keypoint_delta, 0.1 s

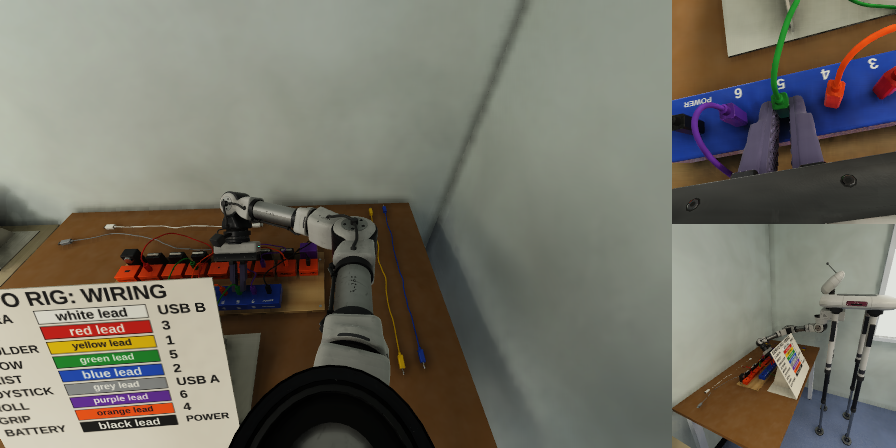R -263 620 360, 3 70 -72, -100 0 -4, 11. Base. Camera 1480, 0 72 69, 100 0 0

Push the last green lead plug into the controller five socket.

R500500500515500501485500499 B500500500
